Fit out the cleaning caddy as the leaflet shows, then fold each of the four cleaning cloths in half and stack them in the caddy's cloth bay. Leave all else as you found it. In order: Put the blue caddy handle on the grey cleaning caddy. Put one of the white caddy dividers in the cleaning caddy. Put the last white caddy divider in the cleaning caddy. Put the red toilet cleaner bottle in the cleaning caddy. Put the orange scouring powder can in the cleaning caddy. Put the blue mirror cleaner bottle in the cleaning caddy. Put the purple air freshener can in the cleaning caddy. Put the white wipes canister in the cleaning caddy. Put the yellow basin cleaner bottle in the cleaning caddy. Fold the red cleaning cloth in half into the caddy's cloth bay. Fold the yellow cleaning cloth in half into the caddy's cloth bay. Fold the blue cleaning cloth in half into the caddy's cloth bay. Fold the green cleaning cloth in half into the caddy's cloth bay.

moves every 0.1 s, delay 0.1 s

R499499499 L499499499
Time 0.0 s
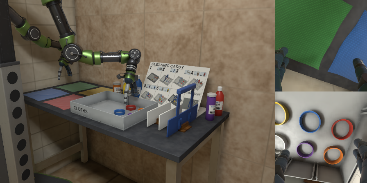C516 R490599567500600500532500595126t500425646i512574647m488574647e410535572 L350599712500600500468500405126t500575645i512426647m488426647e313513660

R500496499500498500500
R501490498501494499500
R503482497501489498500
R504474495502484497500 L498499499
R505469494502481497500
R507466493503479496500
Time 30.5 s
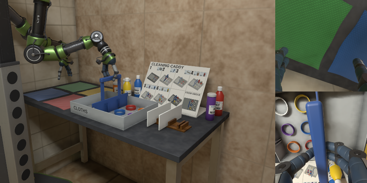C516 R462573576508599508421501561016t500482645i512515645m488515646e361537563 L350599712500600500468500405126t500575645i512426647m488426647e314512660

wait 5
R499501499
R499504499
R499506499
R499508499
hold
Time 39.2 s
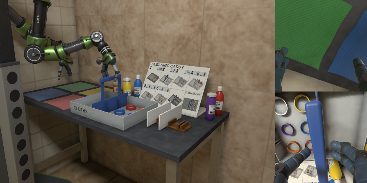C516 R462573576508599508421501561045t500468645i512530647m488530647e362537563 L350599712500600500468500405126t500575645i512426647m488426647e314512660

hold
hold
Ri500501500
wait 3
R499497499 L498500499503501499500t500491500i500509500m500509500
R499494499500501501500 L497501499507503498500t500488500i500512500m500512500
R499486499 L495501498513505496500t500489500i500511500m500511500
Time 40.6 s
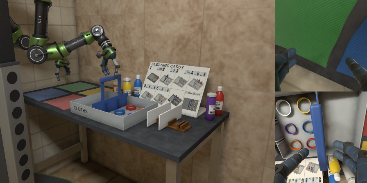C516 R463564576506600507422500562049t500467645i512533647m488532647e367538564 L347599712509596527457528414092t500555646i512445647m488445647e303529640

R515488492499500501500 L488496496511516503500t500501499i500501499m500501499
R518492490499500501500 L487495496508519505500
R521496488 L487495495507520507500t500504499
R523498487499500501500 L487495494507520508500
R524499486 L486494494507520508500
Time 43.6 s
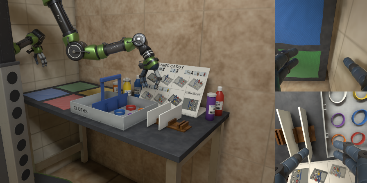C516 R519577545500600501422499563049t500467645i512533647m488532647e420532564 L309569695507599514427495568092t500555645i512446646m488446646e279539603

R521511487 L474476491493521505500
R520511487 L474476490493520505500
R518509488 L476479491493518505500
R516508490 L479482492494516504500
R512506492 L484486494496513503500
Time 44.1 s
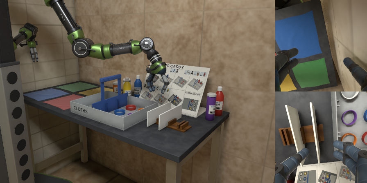C516 R527581541499600501422499563049t500467645i512533647m488532647e427528562 L300560692502600504446498584092t500555645i512446646m488446646e278539601

R509504494 L488489495497509502500
L492493497498505502500
hold
R499500499
hold
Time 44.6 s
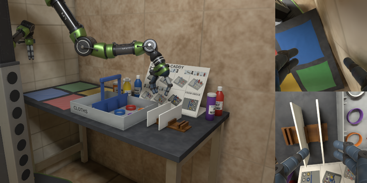C516 R531583539500600501422499563049t500467645i512533647m488532647e431526561 L296557690500600500456500590092t500555645i512446646m488446646e278539602

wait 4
L498500499
hold
hold
R499499501 L498499499
R499499503500499500500 B500500498
R500499507 B500500495
R500499511500498500500 B500500492
R501499516500498500500 B500500490
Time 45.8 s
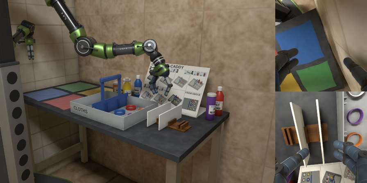C516 R531583539500600501422499563049t500467645i512533647m488532647e431526561 L296557690500600500456500590092t500555645i512446646m488446646e279539602

R501499520500497500500 B500500488
R502498524500496500500 B500500486
R502499527500496500500 L498500499 B500500484
R503499531500496500500 B500500482
R503499534500495500500 B500500480
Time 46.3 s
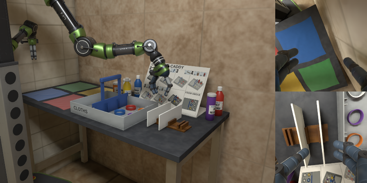C516 R531583538500600500422500563049t500467645i512533647m488532647e431526559 L302557692499600500460500592092t500555645i512446646m488446646e280539604

R504499537500495500500 B500500478
R504498539500494500500 B500500477
R504499541500494500500 B500500476
R504499543500494500500 B500500476
R504499543501494499500 B500500475
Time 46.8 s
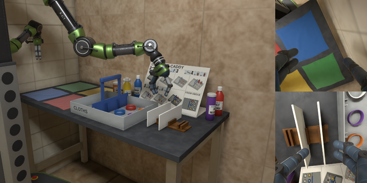C516 R531583537499600500423500563049t500467645i512533647m488532647e431526556 L312557693499600500467500595092t500555645i512446646m488446646e283539607

R504499544501494499500 B500500475
R504499544501494500500 B500500475
R504499544500494500500 B500500476
R504498543500494500500 B500500476
R503498541500494500500 B500500476
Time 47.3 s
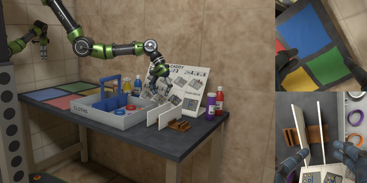C516 R531583538500600500423500563049t500467645i512533647m488532647e431526552 L324557694499600500477500597092t500555645i512446646m488446646e288539611

R503498539500494500500 B500500478
R503499537500495500500 B500500479
R503499534500495500500 B500500481
R503499531501496500500 B500500482
R503499527501496500500 B500500485
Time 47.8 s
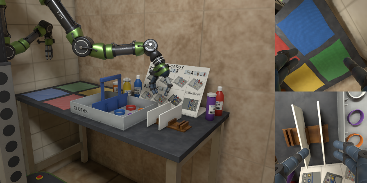C516 R531583538499600500423500563049t500467645i512533647m488532647e431525550 L333557693499600500484500599092t500555645i512446646m488446646e290539613

R502499524501497499500 B500500487
R501498520500497499500 B500500490
R500498516 B500500492
R500498512500498500500 B500500494
B500500496
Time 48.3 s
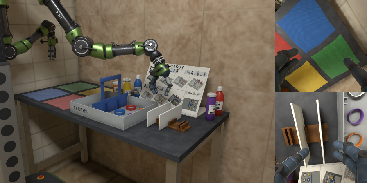C516 R531583539500600500422500563049t500467645i512533647m488532647e430525549 L338557693499600500488500599092t500555645i512446646m488446646e292539615

hold
hold
R498499500 B500499500
R497499500 B500498500
R496499501 B500497500
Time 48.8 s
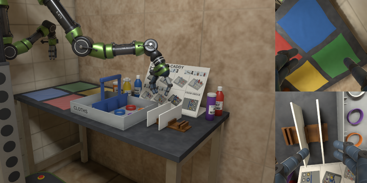C516 R531583539500600500422500563049t500467645i512533647m488532647e431525548 L339557693500600500489500599092t500555645i512446646m488446646e293539615

R496499502 B500497500
R495499503 B500496500
R494499503 B500496500
R494499503 B500495500
R493499504 B500495500
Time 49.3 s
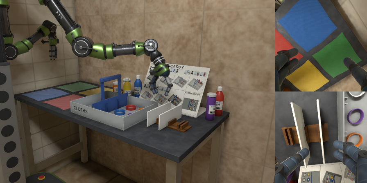C516 R531583539500600500422500563049t500467645i512533647m488532647e431526548 L341557691499600500489500599092t500555645i512446646m488446646e294539614

R493499504 B500494501
R492499505 B500493500
R492499505 B500492500
R492499505 B500492500
R491499506 B500492500
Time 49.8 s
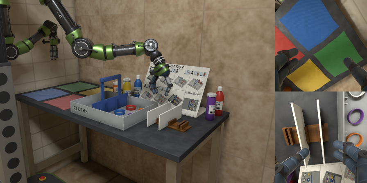C516 R531583539500600500422500563049t500467645i512533647m488532647e431527546 L343557689499600500489500599092t500555645i512446646m488446646e297539611

R490499507 B500491500
R489498507 B500490500
R489498507 B500490500
R489499507 B500490500
R489499508 B500489500
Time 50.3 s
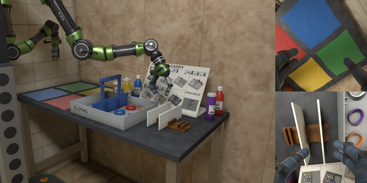C516 R531583538500600500422500563049t500467645i512533647m488532647e431529544 L347557686499600500489500599092t500555645i512446646m488446646e300539609

R488499509 B500488500
R488499509 B500488500
R487500509 B500487500
R486499510 B500487500
R486499510 B500486500
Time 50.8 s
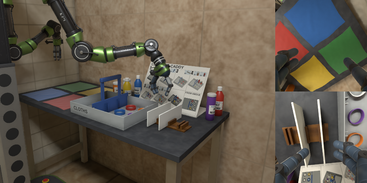C516 R531583538500600500422500563049t500467645i512533647m488532647e432531541 L352557682500600500489500599092t500555645i512446646m488446646e306539604

R485499510 B500486500
R485499511 B500486501
R485499511 B500486501
R485499512 B500485500
R484499512 B500484500
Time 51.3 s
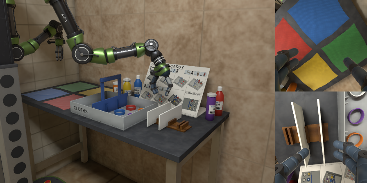C516 R531583539500600500422500563049t500467645i512533647m488532647e432533537 L358557678500600500488500599092t500555645i512446646m488446646e312539600

R484499512 B500484500
R484500511 B500484500
R484499511 B500483500
R483499512 B500483500
R482499513 B500483500
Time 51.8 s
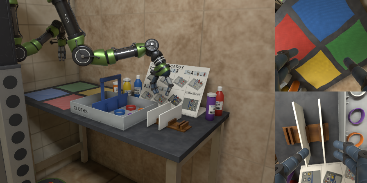C516 R532583538500600500422500563049t500467645i512533647m488532647e433535534 L364557673500600500488500599092t500555645i512446646m488446646e317539595

R483499513 B500483500
R482499513 B500482500
R482499513 B500482500
R482500513 B500482500
R482500513 B500482500
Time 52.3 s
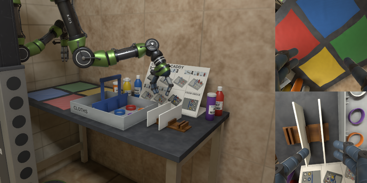C516 R532583538500600500422500563049t500467645i512533647m488532647e435537528 L371557667499600500488500599092t500555645i512446646m488446646e325539589

R482499514 B500481500
R481499514 B500481500
R481499514 B500481501
R482499514 B500482500
R481499514 B500482500
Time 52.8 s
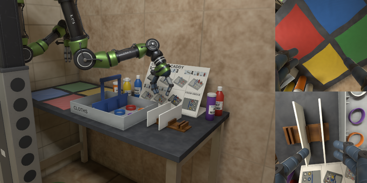C516 R532583538500600500422500562049t500467645i512533647m488532647e437538523 L378557661499600500488500599092t500555645i512446646m488446646e331539584

R481499514 B500481500
R481499514 B500481501
R481500513 B500481500
R482500513 B500481500
R482499514 B500481500
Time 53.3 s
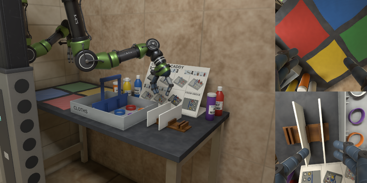C516 R532583538500600500422500563049t500467645i512533647m488532647e439538516 L386557655500600500488500599092t500555645i512446646m488446646e339539578

R481500513 B500482500
R481499514 B500482500
R481499514 B500481500
R482499514 B500481500
R482500513 B500482500
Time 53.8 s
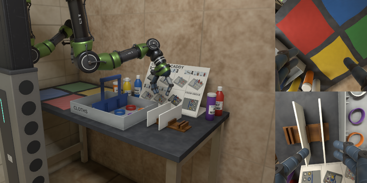C516 R532583538500600500422500563049t500467645i512533647m488532647e442539510 L393557650500600500488500599092t500555645i512446646m488446646e346539572

R483500513 B500482501
R482499513 B500482501
R482499513 B500482500
R482499512 B500483500
R483500512 B500483500
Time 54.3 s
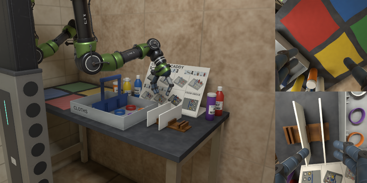C516 R532583538500600500422500563049t500467645i512533647m488532647e447539503 L400557644500600500488500599092t500555645i512446646m488446646e354539566

R483499512 B500483500
R483499512 B500483500
R484499512 B500484500
R484500512 B500484500
R484500511 B500484500
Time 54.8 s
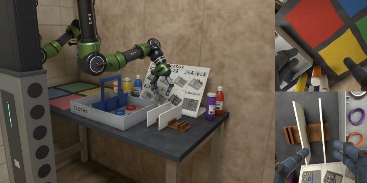C516 R532583538500600500422500562049t500467645i512533647m488532647e451539496 L407557638500600500488500599092t500555645i512446646m488446646e360539561

R484500511 B500484500
R486499511 B500485500
R486499511 B500486500
R486499510 B500486500
R486499510 B500486500
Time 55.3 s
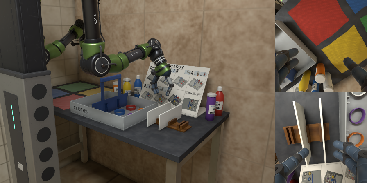C516 R532583538500600500422500562049t500467645i512533647m488532647e456539491 L413557634499600500488500599092t500555645i512446646m488446646e366539556

R486499509 B500487500
R487500509 B500487500
R487500509 B500488500
R488500509 B500488500
R489499508 B500489500
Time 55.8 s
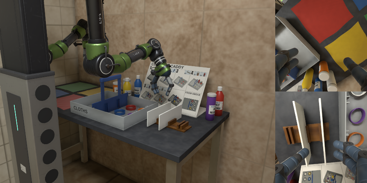C516 R532583538500600500422500562049t500467645i512533647m488532647e461539485 L418557629500600500488500599092t500555645i512446646m488446646e373539551

R489499508 B500489500
R489499507 B500490501
R490499506 B500490500
R490499506 B500491500
R491499506 B500491500
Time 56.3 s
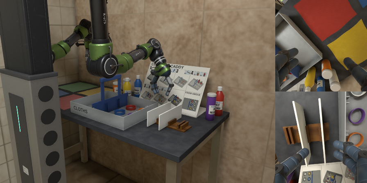C516 R532583538500600500422500562049t500467645i512533647m488532647e465539482 L422557626500600500488500599092t500555645i512446646m488446646e377539548

R491500506 B500492500
R492500505 B500492500
R493500505 B500493500
R493499504 B500494500
R494499504 B500495500
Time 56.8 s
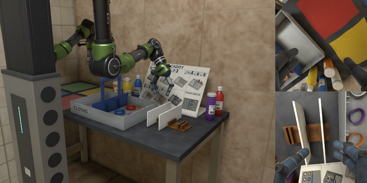C516 R532583538500600500422500562049t500467645i512533647m488532647e468539480 L425557624500600500488500599092t500555645i512446646m488446646e379539546

R494499503 B500495500
R495499503 B500495500
R496500502 B500496500
R496500502 B500497500
B500497500
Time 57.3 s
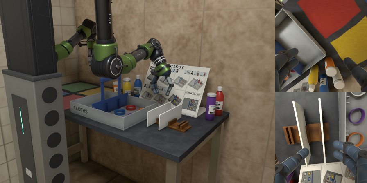C516 R532583538500600500422500562049t500467645i512533647m488532647e470539479 L427557622500600500488500599092t500555645i512446646m488446646e381539544

R497499501
R498499500
R498499500
hold
hold
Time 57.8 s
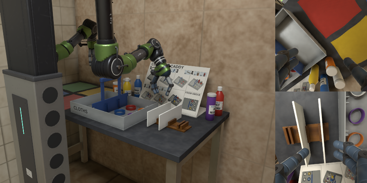C516 R532583539500600500422500562049t500467645i512533647m488532647e471539478 L427557622500600500488500599092t500555645i512446646m488446646e382539544

hold
hold
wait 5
R499504499t500508501i500492500m500491500
R498510500t500502500i500498500m500498500
R497518500t500511497i500491498m500491498
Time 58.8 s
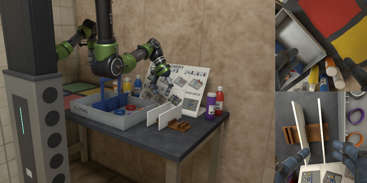C516 R532583539500600500422500562043t500470646i512530647m488529647e471539478 L427557622500600500488500599092t500555645i512446646m488446646e382539544

R497524500t500505500i500495500m500495500
R497527500
R496528500t500502502i500497501m500496501
R497528500t500503500i500497500m500497500
R497528500t500514495i500489497m500489497
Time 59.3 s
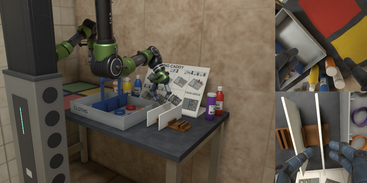C516 R531594539500600500422500562030t500476646i512524647m488523647e470539477 L427557622500600500488500599092t500555645i512446646m488446646e382539544

R499526500t500504499i500498499m500497499
R499522500t500498501i500500501m500501501
R499517499500501500500
R499512499i500502501m500503501
R499507499
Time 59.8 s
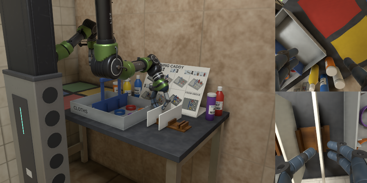C516 R530604539500600500422500563025t500478645i512521647m488521647e470539478 L427557622500600500488500599092t500555645i512446646m488446646e382539544

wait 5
R500500499
hold
hold
R500499500t500505500i500495500m500495500
hold
Rt500505500i500495500m500495500
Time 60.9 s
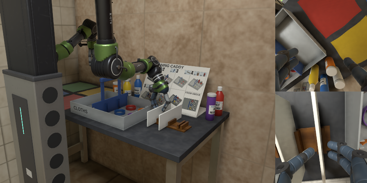C516 R531605539500600500422500563022t500480646i512519647m488519647e470539478 L427557622500600500488500599092t500555645i512446646m488446646e382539544

Rt500505500i500495500m500495500
Rt500505500i500495500m500495500
Rt500505500i500495500m500495500
Rt500505500i500495500m500494500
Rt500505500i500495500m500494500
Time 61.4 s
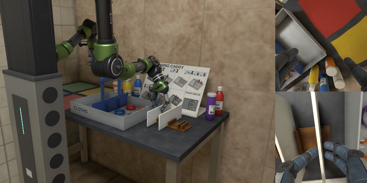C516 R531605539500600500422500563008t500487646i512512647m488512647e471539478 L427557622500600500488500599092t500555645i512446646m488446646e382539544

Rt500505500i500495500m500494500
Rt500501500i500495500m500499500
Rt500506497i500496498m500495497
Rt500516491i500489494m500487493
Rt500525485i500482490m500480490
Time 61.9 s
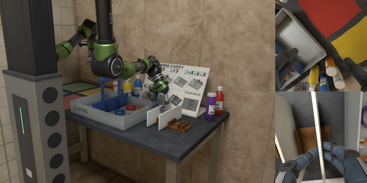C516 R530605539500600500422500563001t500490645i512509647m488509647e471539478 L427557622500600500488500599092t500555645i512446646m488446646e382539544

Rt500526484i500480489m500479489
Rt500525485
Rt500524486
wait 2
R500495499
R500490499
R500483499
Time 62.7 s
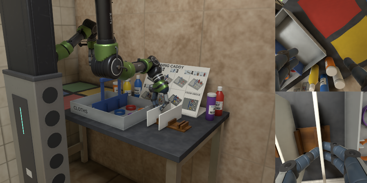C516 R531605539500600500422500563000t500492644i512508646m488508646e470539478 L427557622500600500488500599092t500555645i512446646m488446646e382539544

R499477499
R499470499
R499464499
R499458499500499500500
R499455500500498500500
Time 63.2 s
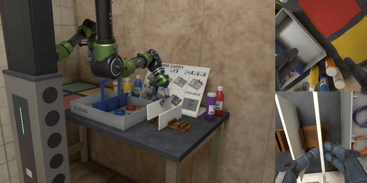C516 R531595539500600500422500563000t500492644i512508646m488508646e470539478 L427557622500600500488500599092t500555645i512446646m488446646e382539544

R496462502500495500500
R492473505500491500500
R488485507500486500500
R486493508500483500500
R485498509500481500500
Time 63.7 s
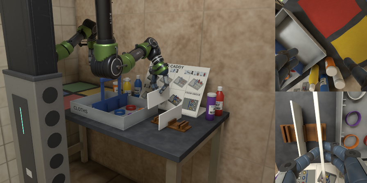C516 R528581541500600500416500554000t500492644i512508646m488508646e470539477 L427557622500600500488500599092t500555645i512446646m488446646e382539544

R486499510500481500500
R485499510500481500500
R485499510500481500500
R485499510500481500500
R485499510501480500500
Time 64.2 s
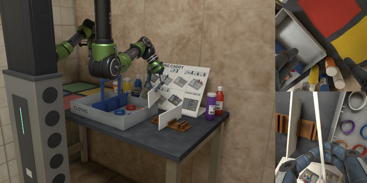C516 R522581545500600500404500529000t500492644i512508646m488508646e468539474 L427557622500600500488500599092t500555645i512446646m488446646e382539544

R485500510501480500500
R485500510501480500500
R485500510500481500500
R485499510500481500500
R485499510500481500500
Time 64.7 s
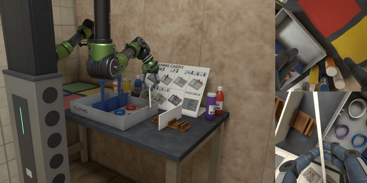C516 R516581550500600500400500501000t500492644i512508646m488508646e467539471 L427557622500600500488500599092t500555645i512446646m488446646e382539544

R485499510501481500500
R485499509501481500500
R485499509500481500500
R484499510500481500500
R484499511500481500500
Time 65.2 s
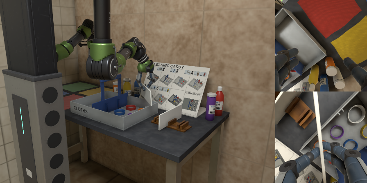C516 R510581554500600500404500473000t500492644i512508646m488508646e467539468 L427557622500600500488500599092t500555645i512446646m488446646e382539544

R482500513500481499500
R481500514499480499500
R480500515499480499500t500523487i500479489m500478489
R480500515498481499500
R480500515499481499500
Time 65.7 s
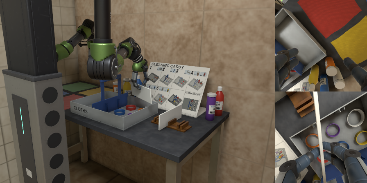C516 R503581559501600499413501450000t500492644i512508646m488508646e468539468 L427557622500600500488500599092t500555645i512446646m488446646e382539544

R480501515498481499500
R480501514498481499500
R481501514498481499500
R484503512499484499500
R487506510500488500500
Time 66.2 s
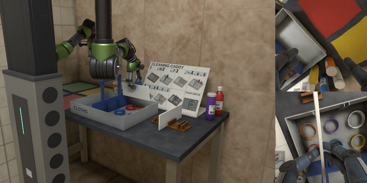C516 R495582566504600496430500428000t500492644i512508646m488508646e469539471 L427557622500600500488500599092t500555645i512446646m488446646e382539544

R492511505500493500500
R496513502
R498510499
hold
hold
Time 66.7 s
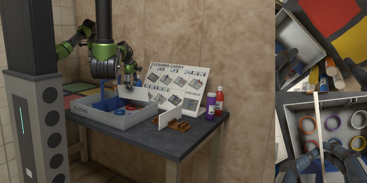C516 R492586569505600496439500421000t500492644i512508646m488508646e469539471 L427557622500600500488500599092t500555645i512446646m488446646e382539544

hold
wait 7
R500499500499500501500
hold
R500500500498500502500
R499500499498500502500
